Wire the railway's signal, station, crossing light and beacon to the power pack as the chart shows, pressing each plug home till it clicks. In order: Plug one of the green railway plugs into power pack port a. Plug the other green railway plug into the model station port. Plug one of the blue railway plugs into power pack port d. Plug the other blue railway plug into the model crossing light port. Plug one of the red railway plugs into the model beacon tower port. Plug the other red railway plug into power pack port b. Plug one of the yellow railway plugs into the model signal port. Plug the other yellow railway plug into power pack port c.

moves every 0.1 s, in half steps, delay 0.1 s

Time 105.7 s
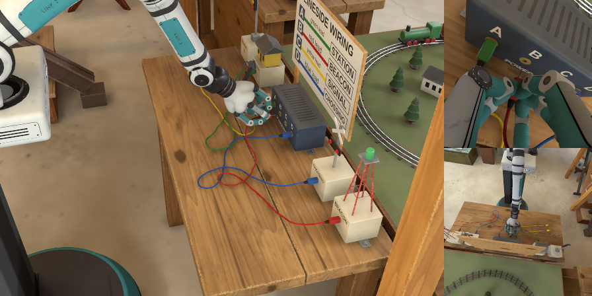C541 R535739562573567513496523403006t500489640i505497638m506507640r497513641l489490642e443609532

R511498502
R511498502501500498500
R511496502
R508498500
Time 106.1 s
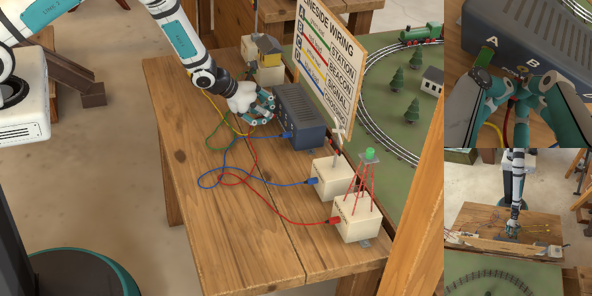C541 R538739563575565513496524403006t500489640i505497638m506507640r497513641l489490642e443611533

R506498499
R504498499501500496500
R501500498503500485500
R500500498507500476500
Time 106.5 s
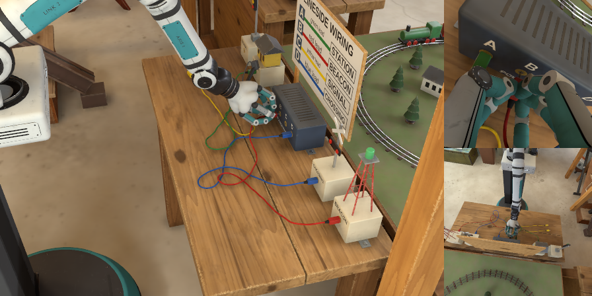C541 R538739563577563513496525403006t500489640i505497638m506507640r497513641l488490642e444611533

R498498499508500472500
R497496497508500472500
R497498497508500472500t500517488i480507483r513473477l528517475
R499498496508500473500
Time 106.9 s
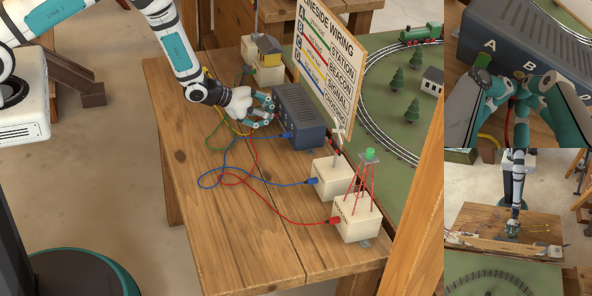C541 R538739563589543517503531405006t500489640i505497638m506507640r497513641l489490642e446618535

R500498498505500485500
Rt500518487i480508482m484478478r513473476
Rl528518474
hold
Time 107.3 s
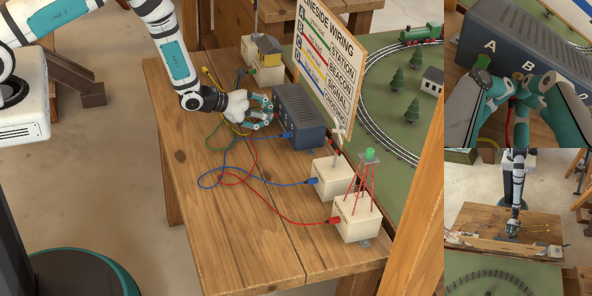C541 R538739563591537518505532405006t500489641i505497638m506507640r498513641l489490642e447621536

Ri479508482
R506498499
R508498500
R512496499
R512498499
